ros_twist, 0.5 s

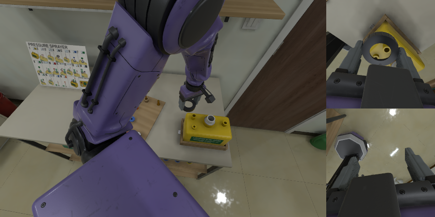R 416 -569 465, 0 0 -100, 0 -100 0, 94. L 434 247 237, 0 1 -100, 96 -30 0, 68. Base. Head 48 56. Camera 98 52 748, 37 42 -83, 74 -67 0

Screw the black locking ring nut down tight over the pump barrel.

right_twist: {linear: {x: 0.000, y: 0.000, z: 0.000}, angular: {x: 0.00, y: 0.00, z: 0.00}}
right_gripper: {position: 0.094}
left_twist: {linear: {x: 0.072, y: -0.171, z: 0.038}, angular: {x: 0.00, y: 0.00, z: 0.30}}
left_gripper: {position: 0.064}
cmd_vel: {linear: {x: 0.000, y: 0.000}, angular: {z: 0.000}}
head: {pan: 0.00, tilt: 0.00}
